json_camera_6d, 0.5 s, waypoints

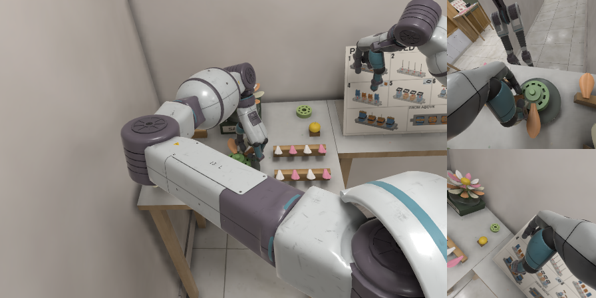R 429 -218 1081, 11 68 72, -25 -68 69, 46, tips 22 12 153, 22 103 155, 8 54 93. L 78 17 1169, -10 66 74, -63 -62 47, 6, tips 24 -39 132, 27 -75 134, 9 -55 79. Base. Camera 928, -11 -68 -72
{"right": {"position": [0.429, -0.218, 1.081], "rotation": [-0.962, 0.256, -0.097, -0.251, -0.684, 0.685], "gripper": 0.046, "thumb": [0.022, 0.012, 0.153], "index": [0.022, 0.103, 0.155], "middle": [0.008, 0.054, 0.093]}, "left": {"position": [0.078, 0.017, 1.169], "rotation": [-0.771, 0.420, -0.478, -0.628, -0.621, 0.468], "gripper": 0.006, "thumb": [0.024, -0.039, 0.132], "index": [0.027, -0.075, 0.134], "middle": [0.009, -0.055, 0.079]}, "base": [0.000, 0.000, 0.000]}

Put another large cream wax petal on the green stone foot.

{"right": {"position": [0.429, -0.218, 1.081], "rotation": [-0.962, 0.256, -0.097, -0.251, -0.683, 0.685], "gripper": 0.046, "thumb": [0.022, 0.013, 0.153], "index": [0.022, 0.104, 0.155], "middle": [0.008, 0.054, 0.093]}, "left": {"position": [0.068, 0.001, 1.164], "rotation": [-0.798, 0.533, -0.280, -0.595, -0.625, 0.506], "gripper": 0.006, "thumb": [0.024, -0.039, 0.134], "index": [0.027, -0.076, 0.135], "middle": [0.009, -0.055, 0.091]}, "base": [0.000, 0.000, 0.000]}
